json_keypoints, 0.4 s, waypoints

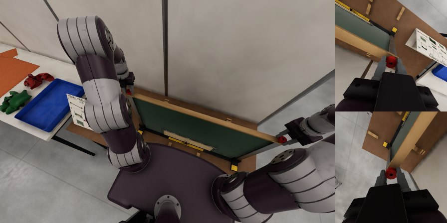R 370 -403 1246, -1 0 -100, 77 64 0, 30. L 368 396 1246, 0 0 -100, -32 95 0, 29. Base. Camera 5 24 1824, 47 18 -86, 35 -93 0
{"right": {"points": [370.4, -403.3, 1365.8, 350.4, -418.9, 1245.9, 388.9, -386.8, 1245.7]}, "left": {"points": [368.6, 395.5, 1365.9, 360.2, 418.8, 1246.0, 376.1, 372.6, 1245.8]}, "base": [0.0, 0.0, 0.000]}

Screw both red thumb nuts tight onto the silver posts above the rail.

{"right": {"points": [369.9, -402.4, 1357.7, 359.8, -405.6, 1237.8, 379.0, -399.7, 1237.7]}, "left": {"points": [368.9, 396.0, 1358.6, 369.2, 405.8, 1238.6, 367.8, 385.8, 1238.6]}, "base": [0.0, -0.5, 0.000]}
